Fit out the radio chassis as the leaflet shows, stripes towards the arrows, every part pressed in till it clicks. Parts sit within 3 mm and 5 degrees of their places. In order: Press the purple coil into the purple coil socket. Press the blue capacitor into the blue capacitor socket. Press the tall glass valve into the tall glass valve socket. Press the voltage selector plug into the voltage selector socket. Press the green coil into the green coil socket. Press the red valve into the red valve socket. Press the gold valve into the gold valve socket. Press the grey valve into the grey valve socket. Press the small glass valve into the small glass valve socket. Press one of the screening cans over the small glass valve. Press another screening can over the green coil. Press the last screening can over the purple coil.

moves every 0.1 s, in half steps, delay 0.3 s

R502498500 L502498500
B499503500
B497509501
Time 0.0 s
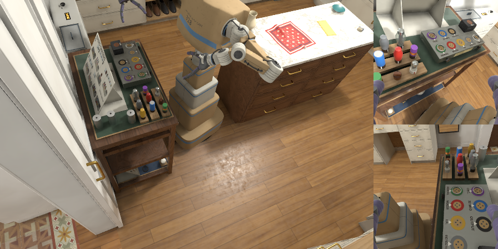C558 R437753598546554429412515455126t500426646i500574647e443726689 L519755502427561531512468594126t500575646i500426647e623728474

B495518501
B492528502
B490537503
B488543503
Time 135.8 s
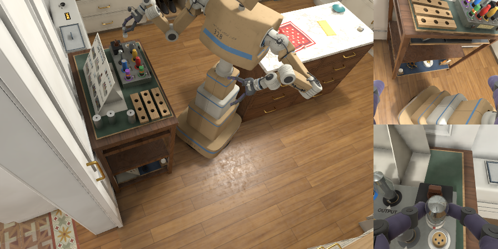C558 R420786605434565463452500588020t500482645i500519646e499792612 L581769472430567524488456589126t500575646i500426647e678743463

R508530501
hold
hold
hold
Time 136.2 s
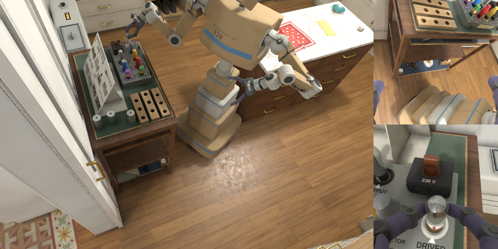C558 R423799607436567462450500586020t500482645i500519646e504794604 L581769472430567524488456589126t500575646i500426647e678743463

hold
hold
R500496498
hold
hold
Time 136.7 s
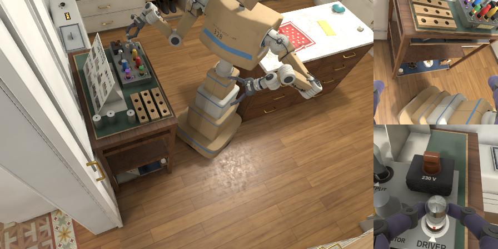C558 R423799607436567463450500587020t500482645i500519646e504794604 L581769472430567524488456589126t500575646i500426647e678743463

R502498502
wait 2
R501506504498498502500
R501514504497496504500
R502514502
R502512502
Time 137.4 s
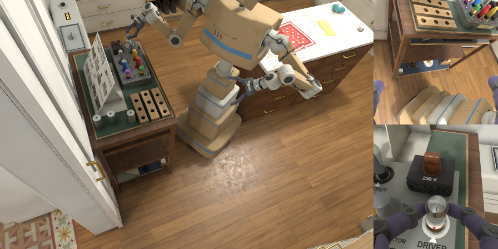C558 R423799607436567463450500586020t500482645i500519646e504794603 L581769472430567524488456589126t500575646i500426647e678743463

R502510502500500500500
R502512502
R502512502
R500512502
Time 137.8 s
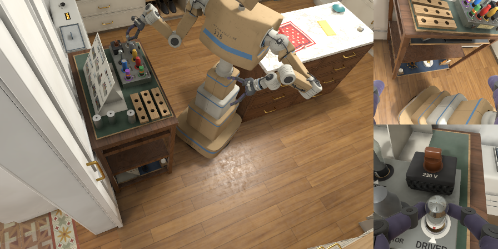C558 R423803607435565461448500586020t500482645i500519646e504793599 L581769472430567524488456589126t500575646i500426647e678743463

R500512502
hold
hold
R500504502
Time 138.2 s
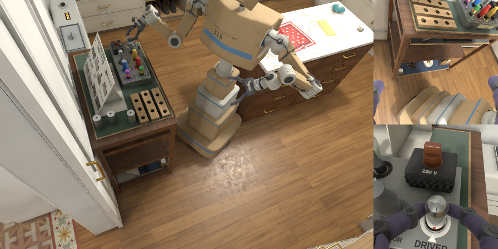C558 R423805607435565460448500585020t500483645i500519646e503792597 L581769472430567524488456589126t500575646i500426647e678743463

R500506502
R500514502
R500522502
R500522502
R498518502
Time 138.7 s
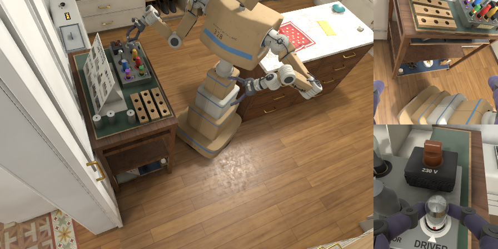C558 R423805607435565461448500585020t500483645i500519646e503792596 L581769472430567524488456589126t500575646i500426647e678743463

R500516502
hold
hold
R500508502t500517493i500473489
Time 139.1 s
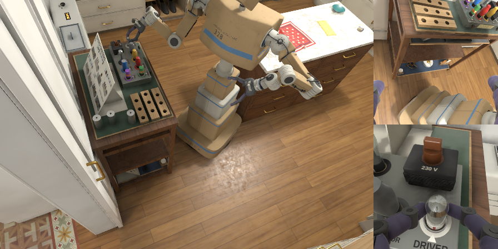C558 R423807607435565461448500585020t500483644i500519646e503791595 L581769472430567524488456589126t500575646i500426647e678743463

R500502502t500499500i500499500
R500502502t500498500i500502500
Rt500497500i500503500
R502500500t500495500i500505500
Rt500493501i500506501
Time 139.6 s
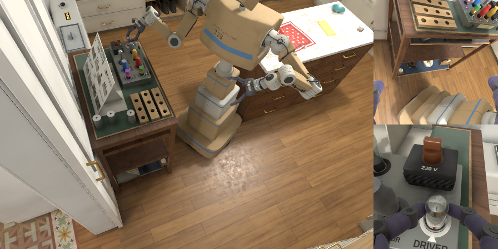C558 R423807608435565461448500586023t500481645i500521646e503792596 L581769472430567524488456589126t500575646i500426647e678743463

Ri500504500
R502492502
R502474502498500502500
R502450502497500506500
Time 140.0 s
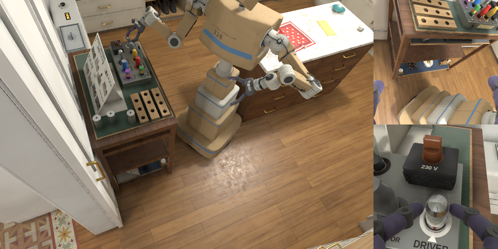C558 R423807607435565461448500586035t500474645i500526647e503792596 L581769472430567524488456589126t500575646i500426647e678743463

R501422504492500513500
R502408502489500518500
R502418502489500518500
R502442502489500514500e485492503
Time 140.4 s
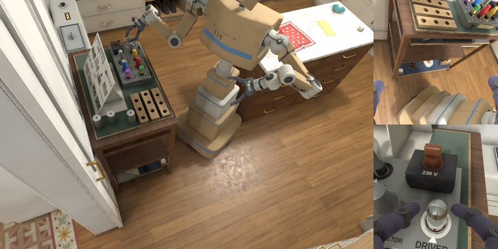C558 R423800607434563460448500586038t500473646i500527646e503793600 L581769472430567524488456589126t500575646i500426647e678743463

R502466502492500509500
hold
hold
hold
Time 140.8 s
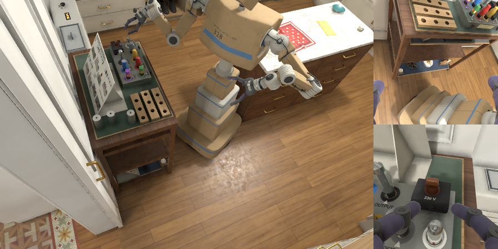C558 R423785607427552456449501586038t500473646i500527646e500792602 L581769472430567524488456589126t500575646i500426647e678743463

hold
hold
B503503500
B508508501
B515515501
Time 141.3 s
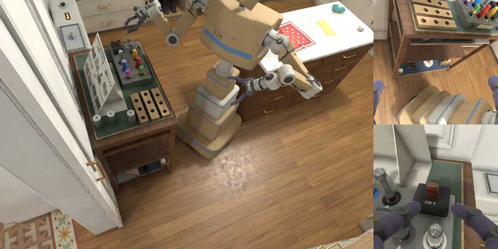C558 R423785607427551455448501586038t500473646i500527646e500791602 L581769472430567524488456589126t500575646i500426647e678743463

B521521501
B526526502
B531531502
B537536502
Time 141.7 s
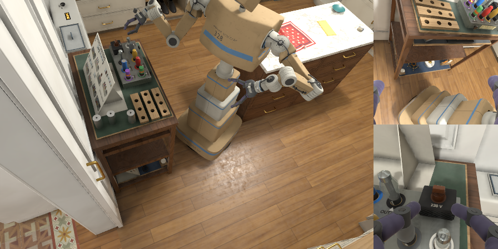C558 R424785599427551455448501586038t500473646i500527646e501791593 L581769464430568524488456589126t500575646i500426647e679743455

B540540503
B543544503
B546546503
B548548503
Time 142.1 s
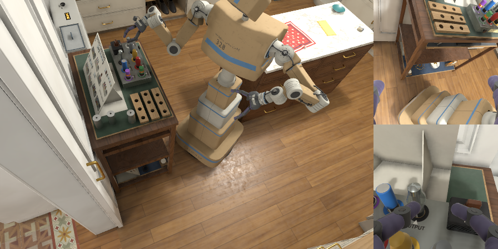C558 R425785577427551455448501585038t500473646i500527646e503791572 L584769443430568523487456589126t500575646i500426647e682743435

B549549504
B550550504
B549549503
B546546503
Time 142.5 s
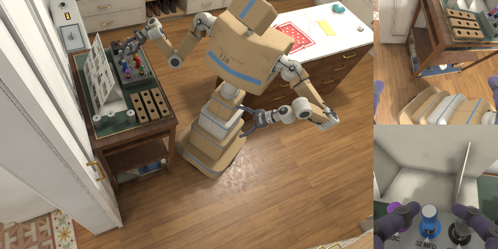C558 R428785548428551454447501585038t500473646i500527646e505791543 L588769415430567523486456589126t500575646i500426647e686743408

B545545503
B541541503
B538538503
B534534502
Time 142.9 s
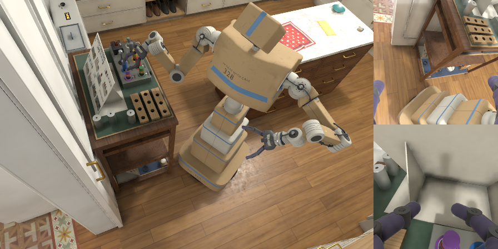C558 R432784517428551453446501584038t500473646i500527646e509792514 L593769386430567522486456588126t500575646i500426647e691742380

B528527502
B523523502
B517517501
B511511500
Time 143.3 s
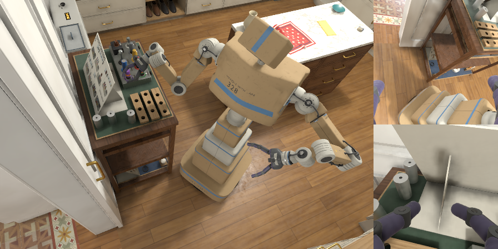C558 R434784495428551453445500584038t500473646i500527646e511792493 L596769366429567522485455588126t500575646i500426647e694742360

B505505500
hold
hold
hold
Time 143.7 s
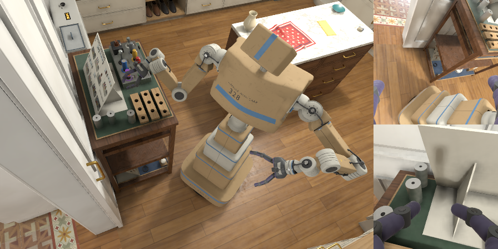C558 R435784488428551453445501584038t500473646i500527646e512792486 L597769358429567522485456588126t500575646i500426647e695742353

hold
hold
hold
hold
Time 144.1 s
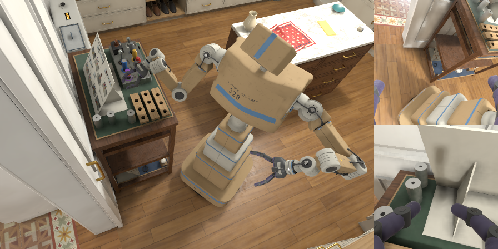C558 R435785488428551453445501584038t500473646i500527646e512791485 L597769359429567522485456588126t500575646i500426647e695743353

R498498477500508498500
R491498450503516494500t500493500i500506500
R486496420505524493500t500489500i500510500
R480494403505530493500
R476490394503532492500
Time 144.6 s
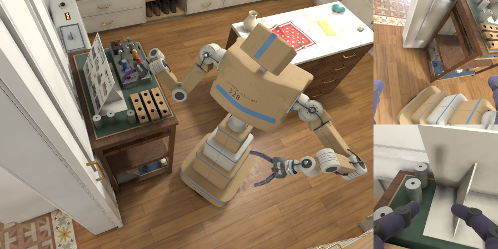C558 R434785485427553456448501586039t500472646i500527646e514792484 L597769359429567521485456588126t500575646i500426647e695743353

R474492394501530492500
R464500404502530490500
R448504412502534488500
R431508429500534490500
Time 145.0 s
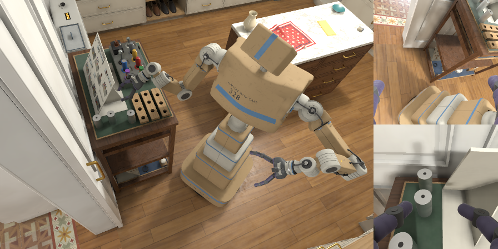C558 R429784465424559474468500595058t500462646i500537646e508791503 L597769359429567522485456588126t500575646i500426647e695743353

R420516445500532490500
R436544462499524492500
R457572478499514496500
R481578493498506498500
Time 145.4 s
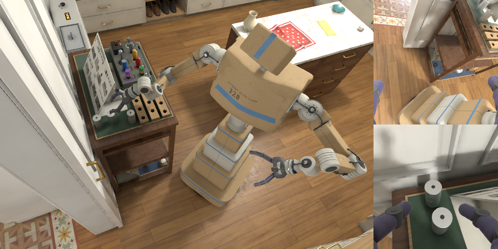C558 R415787448424565495493500600059t500462646i500537646e492776492 L597769359429567521485456588126t500575646i500426647e695743353

R494564501
R500534502
hold
hold
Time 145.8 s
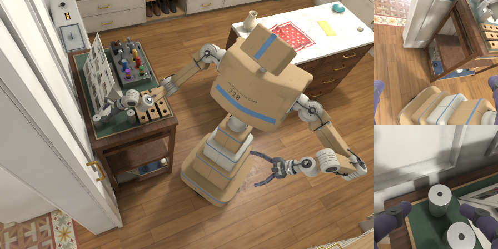C558 R407800444427568502503500600059t500462646i500537646e498779481 L597769359429567521485456588126t500575646i500426647e695742354

R501498504
R501498504500502500500
R491506505500508500500
R475516506500514500500
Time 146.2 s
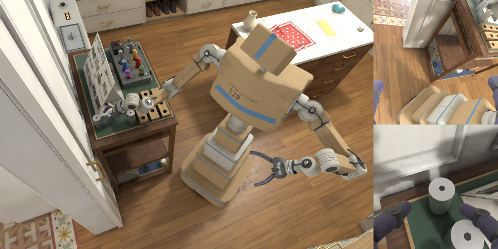C558 R407804444427568502502500600059t500462646i500537646e499780481 L597769359429567522485456588126t500575646i500426647e695742353

R464526508500518500500
R460530509500516500500
R464526508500512502500
R475518506t500503500i500497500
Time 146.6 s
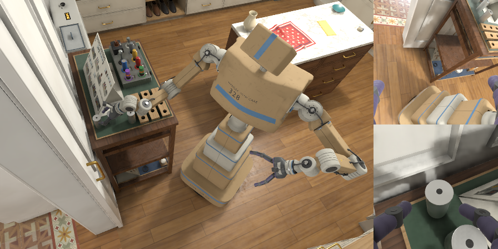C558 R402807445428568508511500599059t500462646i500537646e497776476 L597769359429567522485456588126t500575646i500426647e695742353

R487510506t500505500i500495500
R495504505t500505500
Rt500505500i500495500
Rt500505500i500496500
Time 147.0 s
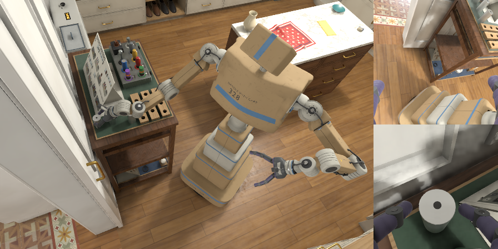C558 R396812446428568512517500599054t500464646i500535646e495771471 L597769359429567522485456588126t500575646i500426647e695742354

Rt500505500i500496500
Rt500505500i500496500
Rt500503500
Rt500516495i500475492
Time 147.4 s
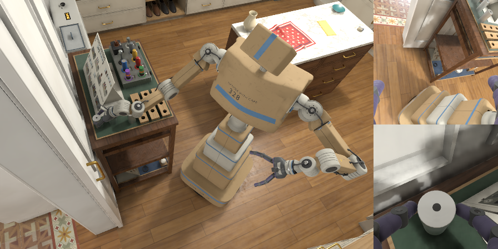C558 R396813446428568512517500599043t500470646i500530646e495771471 L597769359429567522485456588126t500575646i500426647e695742354

Rt500529488i500458480
Rt500535483i500451472
Ri500452474
Rt500535484i500451473
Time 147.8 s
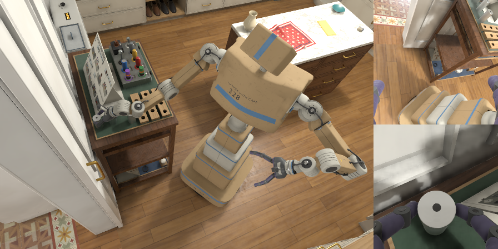C558 R396813446428568512517500599038t500473646i500528646e495771471 L597769359429567522485456588126t500575646i500426647e695742353

Rt500534484
R504496503
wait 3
R504474503498498498500
R504448503499496496500
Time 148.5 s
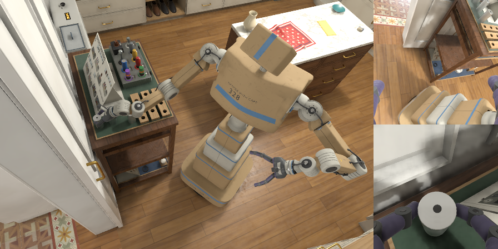C558 R396813446428568512517500599037t500474645i500528646e495771471 L597769359429567522485456588126t500575646i500426647e695742353

R501418504499494494500
R502400502499490492500e474470512
R508390503500486490500e469466515
R517386505500484488500e469464517
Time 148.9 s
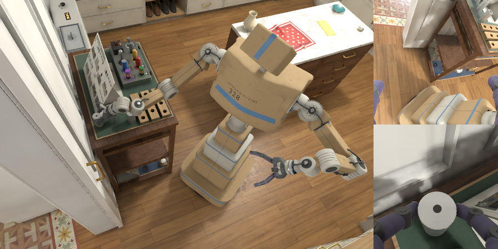C558 R396803446429570510514500599037t500474645i500528646e494770473 L597769359429567522485456588126t500575646i500426647e695742353

R545408512500486488500
R575430521500486490500
R597470525499488494500
R607496527499488494500
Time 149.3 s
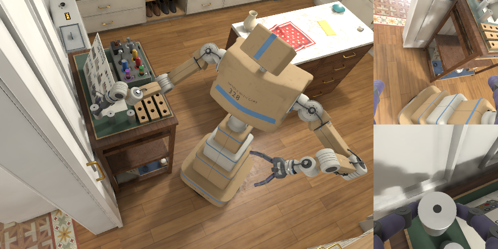C558 R401782446434575502503500600037t500474645i500528646e488765479 L597769359429567522485456588126t500575646i500426647e695743353

R612508532501490494500
R607510539501492496500
R593510559501494496500e521528587
R565504580501496496500e556568561
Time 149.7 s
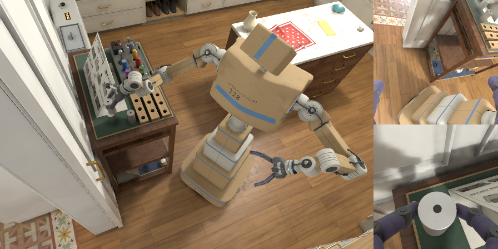C558 R422779451436576496494500600037t500474645i500528646e486769499 L597769359429567522485456588126t500575646i500426647e695743353

R528502604500498498500e562568550
R494500615502500500500e549542547
R472498613502502502500
R462494611502504502500
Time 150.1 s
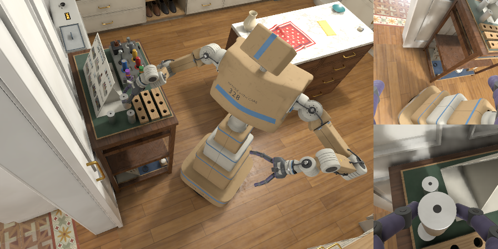C558 R436780467436577492489501599037t500474645i500528646e495778515 L597769359429567522485456588126t500575646i500426647e695743353

R458492610502508502500
R458488610
R463486609504510501500
R467484610504512503500
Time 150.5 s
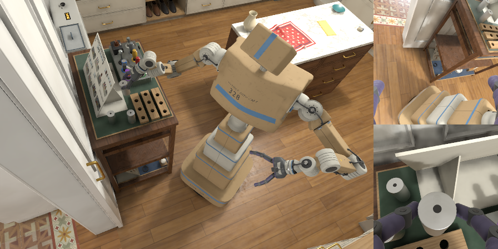C558 R429779490435576493491501600037t500474645i500528646e501783519 L597769359429567522485456588126t500575646i500426647e695743353

R470480615502512502500
R476478616501512504500
R486476613503514505500
R494474613503516505500
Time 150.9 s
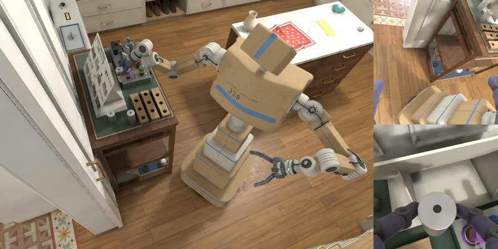C558 R422776513434575497497501600037t500474645i500528646e500782518 L597769359429567522485456588126t500575646i500426647e695743353

R500476616501516504500
R506478617501516506500
R510482615503514507500
R512484618503514505500
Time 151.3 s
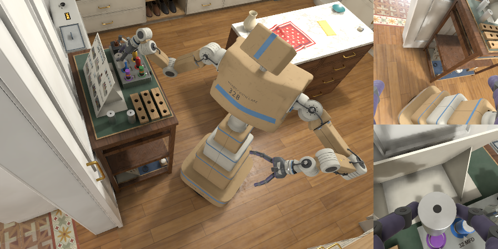C558 R420772533432574503505500600037t500474645i500528646e498780521 L597769359429567522485456588126t500575646i500426647e695743353

R512488616501514504500
R510492615501512504500
R510496617504510503500
R508500617504510503500
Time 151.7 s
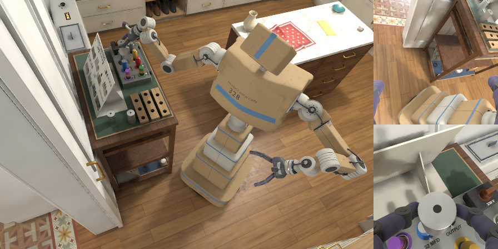C558 R422769560430570510514501599037t500474645i500528646e495775525 L597769359429567522485456588126t500575646i500426647e695743353

R506502617502510502500
R504508616502508502500
R503522608502506500500
R502536596502506500500
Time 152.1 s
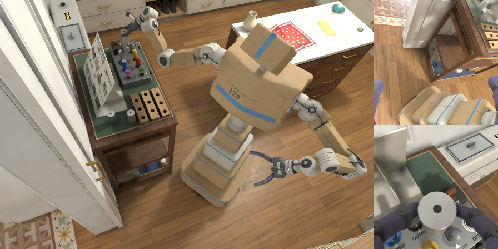C558 R423769585429569514520501598037t500474645i500528646e491765529 L597769359429567522485456588126t500575646i500426647e695743353

R501544565
R502544533504504501500
R504528513
hold
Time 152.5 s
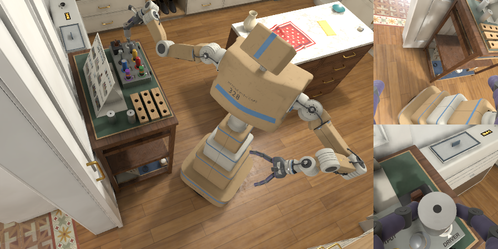C558 R423776604429568516522501597037t500474645i500528646e490756536 L597769359429567522485456588126t500575646i500426647e695743353

hold
hold
R499504508
R494514513498500498500
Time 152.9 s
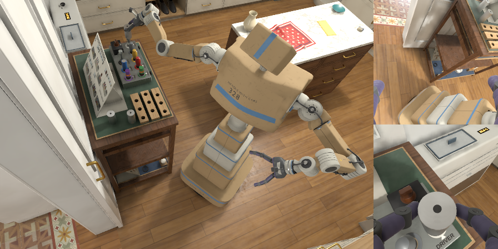C558 R423780605429568518523499597037t500474645i500528646e490757536 L597769359429567522485456588126t500575646i500426647e695743353

R496530511
R501546504
R502552500
R502552498502502500500
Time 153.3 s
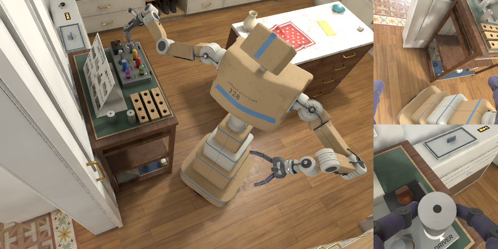C558 R422784607430569517523500597037t500474645i500528646e490756538 L597769359429567522485456588126t500575646i500426647e695743353

R501544494508502499500
R502530488513500498500
R502520490
R503516496504500499500
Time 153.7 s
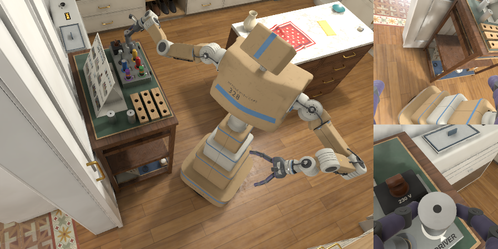C558 R422795607430569519524498597037t500474645i500528646e490760535 L597769359429567522485456588126t500575646i500426647e695743353

R503512505
R506504511498500500500
R507498516493500503500
R507498516489500504500
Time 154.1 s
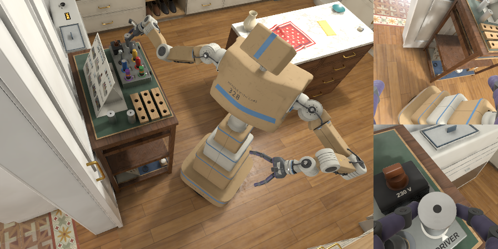C558 R422800606431569522523493597037t500474645i500528646e491763533 L597769359429567522485456588126t500575646i500426647e695743353

R503500507
R502504498498500500500
hold
R502504500
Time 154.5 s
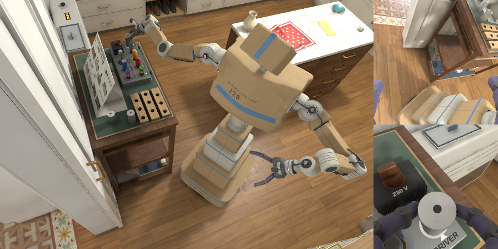C558 R422800607429568517523500597037t500474645i500528646e491760536 L597769359429567522485456588126t500575646i500426647e695743353

hold
hold
R502508500500502500500
R502514500
R502518500
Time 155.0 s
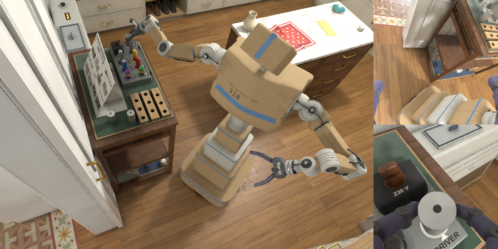C558 R422800607429569517523499597037t500474645i500528646e491760536 L597769359429567522485456588126t500575646i500426647e695743353

R500520500
R500520500
R500520500
hold
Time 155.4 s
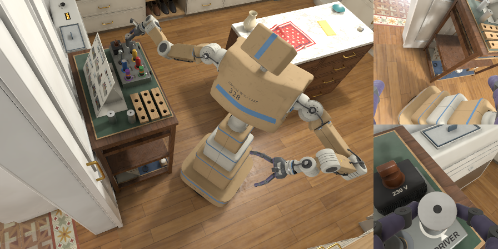C558 R423801607429568518524499597037t500474645i500528645e491760536 L597769359429567522485456588126t500575646i500426647e695743353

hold
hold
R502508500
R502498500
